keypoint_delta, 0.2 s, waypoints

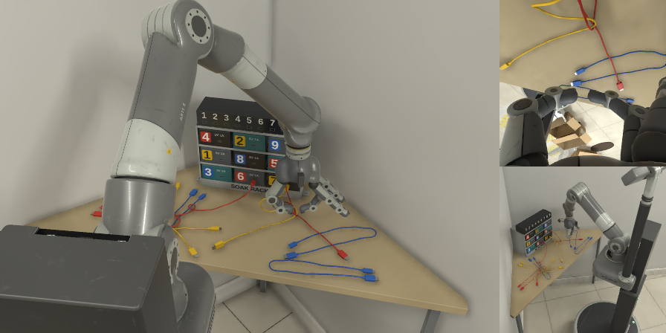R 119 835 950, 2 100 -8, 100 -2 6, 15, tips 0 -20 158, 30 125 157, 0 18 160, -30 123 158. Base. Camera 955, 0 59 81, 100 1 0

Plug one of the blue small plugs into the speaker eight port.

R513527501493500528489500481t500500500i500500500m500501500r500502498 B500500500
